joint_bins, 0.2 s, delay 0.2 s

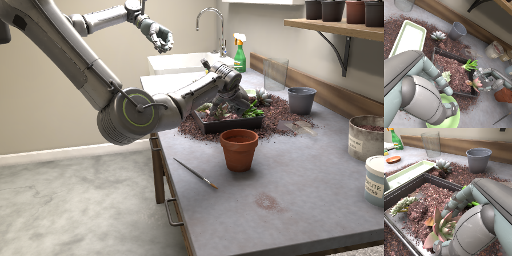R joints 15 31 84 56 -51 22, 694 -374 79, 17 62 -77, 97 -25 1, 47, tips 18 19 148, 28 79 149, 8 90 149, -11 48 73, -25 48 65. L joints 59 4 45 62 -86 19, 751 -49 266, -60 -66 -45, -80 46 39, 5, tips 18 -39 148, 19 -72 149, 7 -52 89, -12 -48 78, -26 -47 71. Torso joints 901. Camera -209 -1045 451, 70 62 -36, 66 -75 -4

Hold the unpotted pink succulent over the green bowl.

131 135 146 127 116 140 72 128 128 128 128 128 128 128 128 128 127 129 126 128 129 126 128 128 128 128 128 128 12 128 128 128 128 128 128 128 128 128 128 128 128 128 128 128 128
